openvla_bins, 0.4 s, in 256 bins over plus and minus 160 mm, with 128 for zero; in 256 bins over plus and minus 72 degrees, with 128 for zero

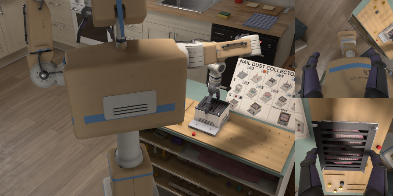R 347 36 1771, 2 83 56, -55 48 -68, 126, tips 0 -76 145, 0 75 145. L -224 -259 1433, 2 83 56, 97 -14 18, 126, tips 0 75 146, 0 -74 147. Base. Camera 1148, -2 -83 -56

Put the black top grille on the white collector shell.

128 128 128 128 128 128 255 128 105 121 128 157 121 128 128 128 128 128 128 255 128 128 128 128 128 128 128 128 128
